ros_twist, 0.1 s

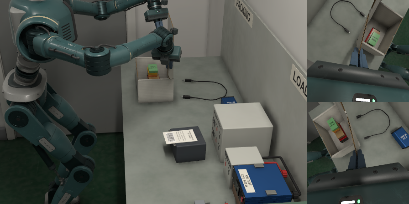R 546 -152 210, 19 52 -83, 94 -33 1, 2. L 549 206 206, 18 -53 -83, -95 -32 0, 3. Base. Camera 343 -1815 1013, 7 86 -50, 100 -8 0

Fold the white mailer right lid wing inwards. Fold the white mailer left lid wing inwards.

right_twist: {linear: {x: -0.050, y: 0.029, z: 0.000}, angular: {x: -0.01, y: -0.02, z: -0.64}}
right_gripper: {position: 0.004}
left_twist: {linear: {x: -0.053, y: -0.024, z: -0.001}, angular: {x: -0.01, y: -0.02, z: 0.71}}
left_gripper: {position: 0.005}
cmd_vel: {linear: {x: 0.000, y: 0.000}, angular: {z: 0.00}}
